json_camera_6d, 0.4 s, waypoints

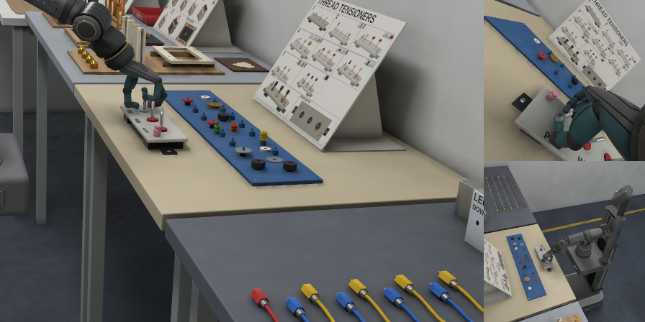R -203 -108 1696, -3 95 33, 97 -5 24, 13, tips 15 21 90, 15 55 92, 6 37 55. Base. Camera 470, 8 -95 -31
{"arm": {"position": [-0.203, -0.108, 1.696], "rotation": [-0.247, -0.323, 0.914, 0.968, -0.049, 0.244], "gripper": 0.013, "thumb": [0.015, 0.021, 0.090], "index": [0.015, 0.055, 0.092], "middle": [0.006, 0.037, 0.055]}, "base": [0.000, 0.000, 0.000]}

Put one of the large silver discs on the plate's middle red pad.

{"arm": {"position": [-0.181, -0.138, 1.666], "rotation": [-0.235, -0.324, 0.916, 0.971, -0.043, 0.234], "gripper": 0.024, "thumb": [0.013, 0.014, 0.090], "index": [0.013, 0.066, 0.091], "middle": [0.006, 0.037, 0.059]}, "base": [0.000, 0.000, 0.000]}
